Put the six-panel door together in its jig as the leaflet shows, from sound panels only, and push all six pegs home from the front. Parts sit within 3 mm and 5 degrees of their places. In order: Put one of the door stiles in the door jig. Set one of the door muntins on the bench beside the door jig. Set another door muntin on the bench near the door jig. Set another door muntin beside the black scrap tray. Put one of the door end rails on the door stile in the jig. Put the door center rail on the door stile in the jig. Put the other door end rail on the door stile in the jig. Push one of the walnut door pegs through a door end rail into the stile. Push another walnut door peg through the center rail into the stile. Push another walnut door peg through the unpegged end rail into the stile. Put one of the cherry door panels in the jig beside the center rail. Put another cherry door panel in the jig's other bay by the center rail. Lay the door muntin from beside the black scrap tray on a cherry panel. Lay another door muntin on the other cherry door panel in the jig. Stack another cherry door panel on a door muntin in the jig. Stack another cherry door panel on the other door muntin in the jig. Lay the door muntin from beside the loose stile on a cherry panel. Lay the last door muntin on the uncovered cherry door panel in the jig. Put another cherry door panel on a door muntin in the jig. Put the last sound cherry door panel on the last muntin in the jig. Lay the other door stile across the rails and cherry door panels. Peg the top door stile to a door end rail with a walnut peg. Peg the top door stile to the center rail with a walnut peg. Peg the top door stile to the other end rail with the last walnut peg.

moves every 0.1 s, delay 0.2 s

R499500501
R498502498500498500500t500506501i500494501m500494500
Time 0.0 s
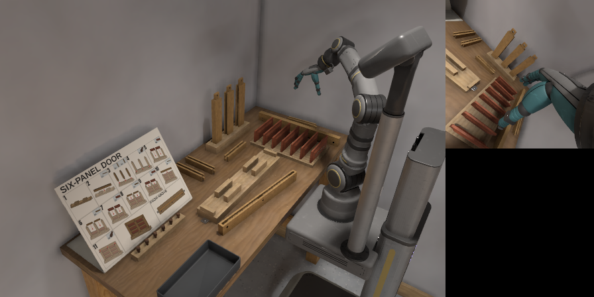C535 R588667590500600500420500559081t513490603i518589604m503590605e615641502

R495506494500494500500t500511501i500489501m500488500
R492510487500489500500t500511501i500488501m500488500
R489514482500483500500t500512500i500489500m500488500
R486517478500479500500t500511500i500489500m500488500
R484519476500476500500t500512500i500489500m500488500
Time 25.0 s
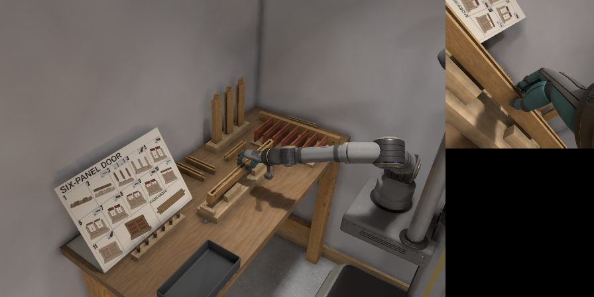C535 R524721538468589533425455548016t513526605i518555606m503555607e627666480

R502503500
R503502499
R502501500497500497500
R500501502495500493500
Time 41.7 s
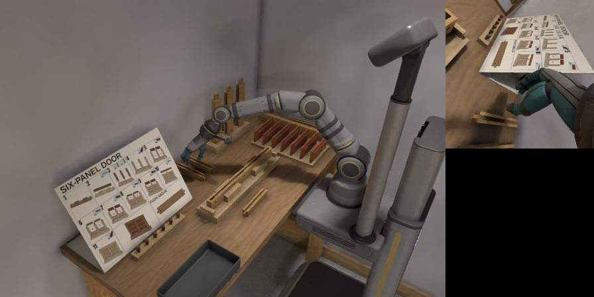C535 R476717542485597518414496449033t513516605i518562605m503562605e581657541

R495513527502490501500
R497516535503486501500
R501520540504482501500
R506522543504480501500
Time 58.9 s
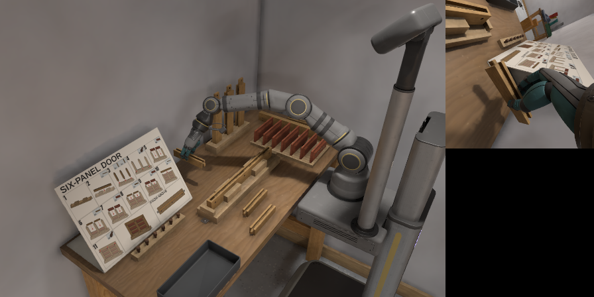C535 R471715549475595518445501417017t514523605i518553605m504552605e572663550

R500471501e500471500
R500475501e500471501
R501482500e500477501
hold
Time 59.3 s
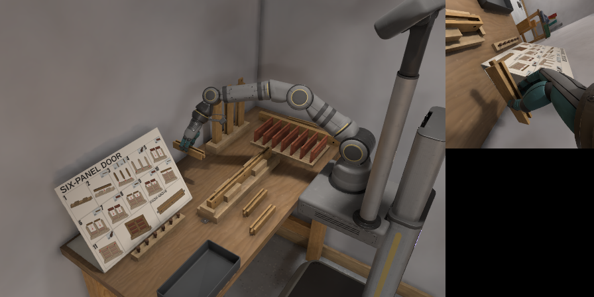C535 R471706549475595518445501417017t514523605i518553605m504552605e572653550

hold
hold
hold
hold
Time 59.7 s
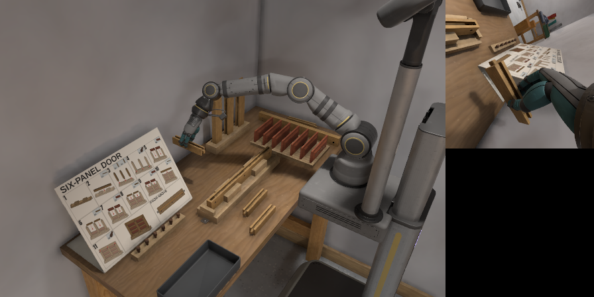C535 R471702549475595518445501417017t514523605i518553605m504552605e572648550

R500499501 B500495500
B500484500
B500474500
B500474500
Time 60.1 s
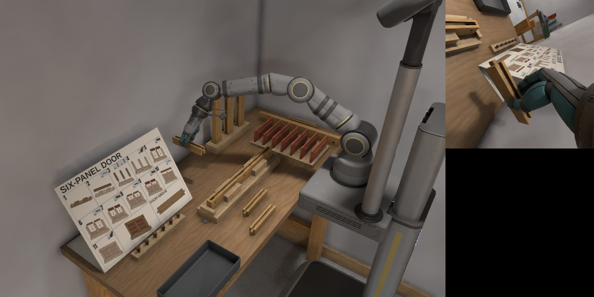C535 R471702549475595518445502417017t514523605i518553605m504552605e572648551

B500484500
R499500497
hold
hold
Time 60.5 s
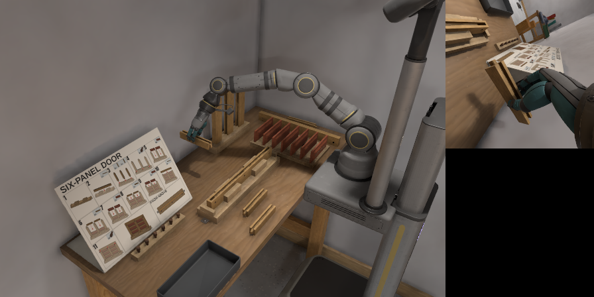C535 R477701558475595518445501417017t514523605i518553605m504552605e577648558

hold
R504501491
R506503479
R509505463
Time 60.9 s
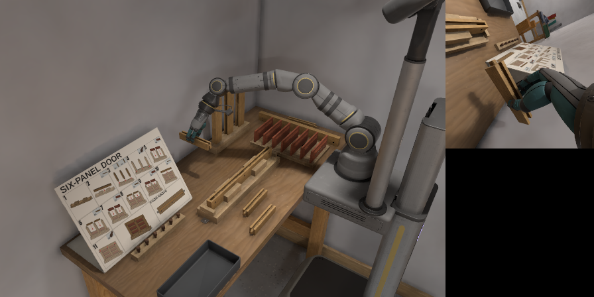C535 R477701557475595518445501417017t514523605i518553605m504552605e577648558

R511507450
R513509440501499499500
R514510433
R515511430
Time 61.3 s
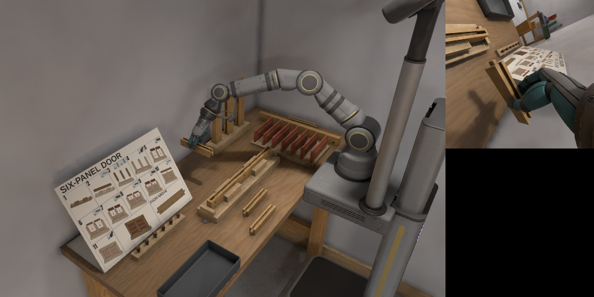C535 R479703545475595518445501417017t514523605i518553605m504552605e579643556

R515512429
R515513429501499499500
R516515429
R517517430
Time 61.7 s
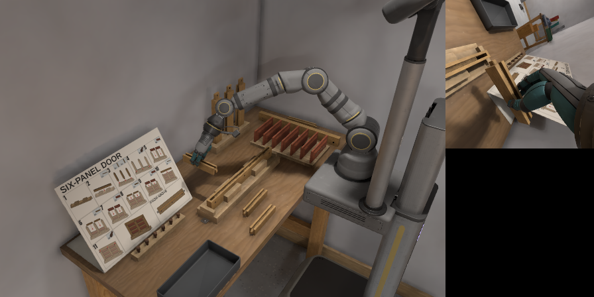C535 R483707526476595519445503416017t514523605i518553605m504552605e581638548

R519519431
R521522433501499500500
R523525436
R527530439501499499500
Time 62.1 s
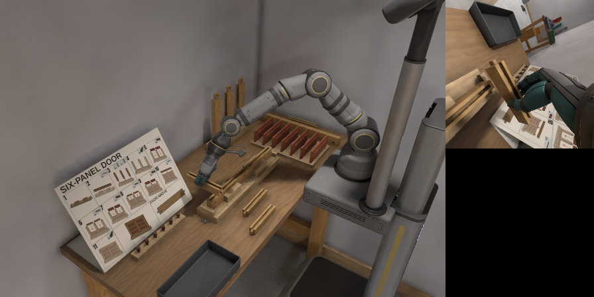C535 R487712504476595520446504416017t514523605i518554605m504552605e580636538

R530534443
R532537450
R533538457501500500500
R530535467
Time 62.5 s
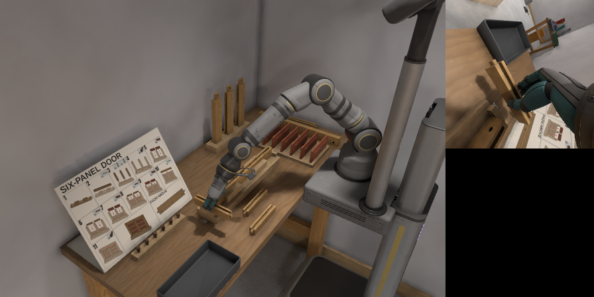C535 R495721485477595521446506416017t514523605i518554605m504552605e580636527

R526530477
R517526487
R510523494
R504520498
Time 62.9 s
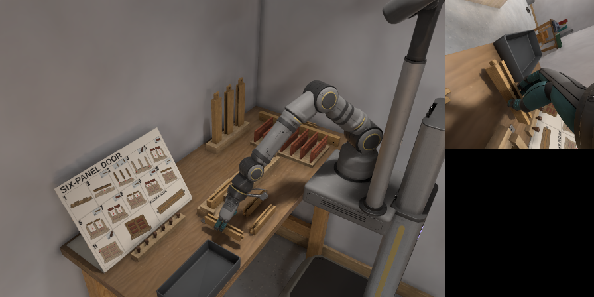C535 R504733472477595522446506416017t514523605i518554605m504552605e580638517

R502517500
hold
hold
hold
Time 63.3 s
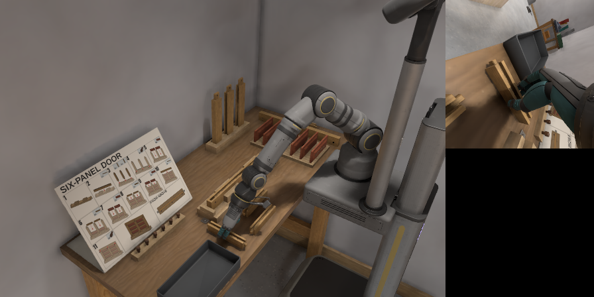C535 R506740471477595522446507416017t514523605i518554605m504552605e579640514

R500500501
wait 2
Rt498502499i500499500m500500499
R500497501t499501500m500499500
R500489501t500499500i500501500m500501500
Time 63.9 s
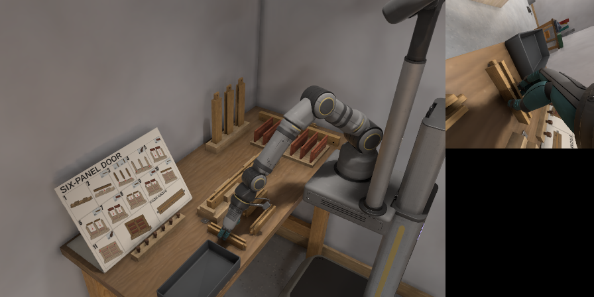C535 R506741471477595522447507416017t514523605i518554605m504552605e578641514

R500481501
R500478504t501499500i500502500m500501500
R498478509499502500500t500498500i500503500m500502500
R495478520499505499500t500495500i500506500m500506500
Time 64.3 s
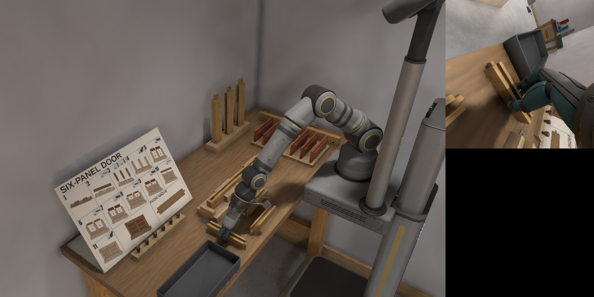C535 R506739471477595522447506416020t514521606i518555605m503554606e579640515

R492475531498509499500t499493499i500507500m500508500
R489470542497513500500t499495499i500505500
R486464551496516500500t499498499
R486461556496518500500
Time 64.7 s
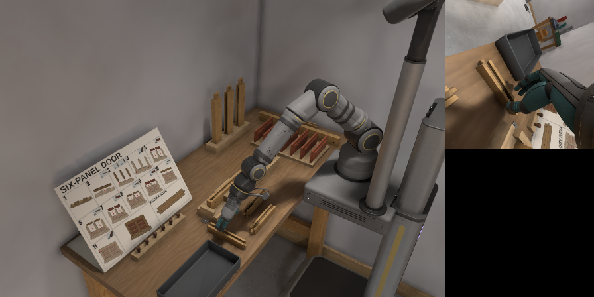C535 R505732475478595522443506418029t514518605i518560606m503559606e582636518

R485459559496520500500
R486459561496521500500
R486458562495522500500
R487459562495522500500
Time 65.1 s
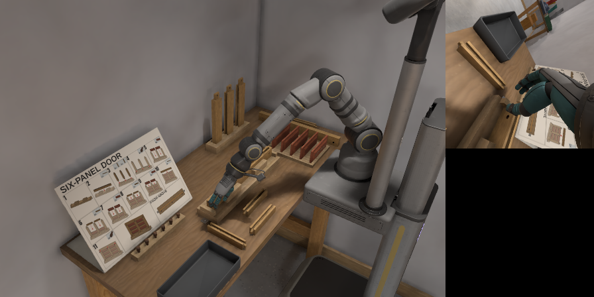C535 R501720491482596521429502429034t513515604i518563606m503562606e587630525

R488459563495523500500
R489460563495524500500
R489460564494524500500
R490461564494524500500
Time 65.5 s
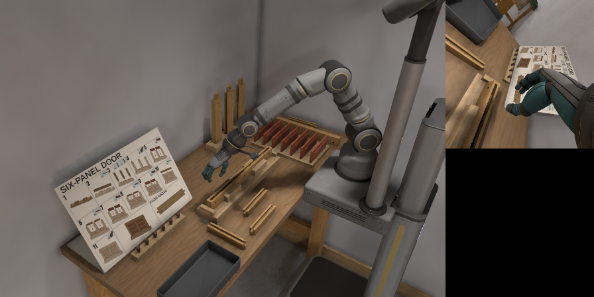C535 R497708510487597520415499448034t513516604i518563606m503562606e593626529

R491462565494524500500
R492463566495524500500
R493464566495525499500
R494465568495525499500
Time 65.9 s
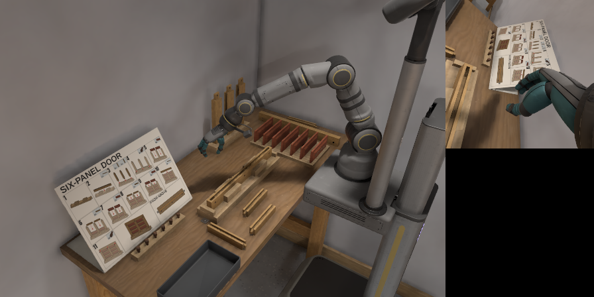C535 R494696530492598516404497472034t513516604i518563606m503562606e596624532

R495467568495524500500
R497469569495524500500
R498470570495523500500
R500472570495523500500
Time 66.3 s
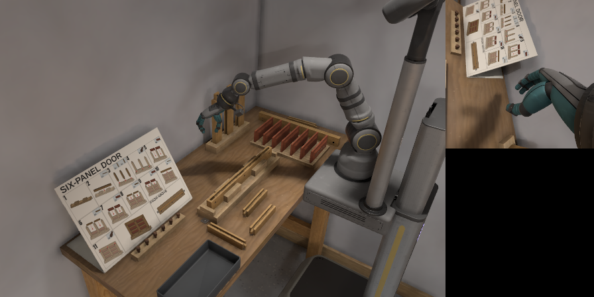C535 R492685550496599512400496498034t513516604i518563606m503562606e596624534

R501475571495523500500e485511512
R503478572496522500500
R505481572496521500500
R508485572496520500500
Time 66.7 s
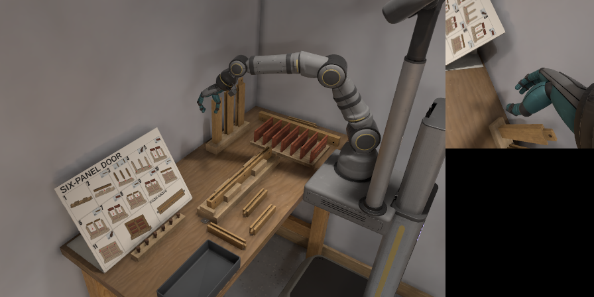C535 R492676571499600507403497523034t513516604i518563606m503562606e592626538

R510490570496519500500
R512496562497516501500
R512501552498513501500
R510505536498509501500
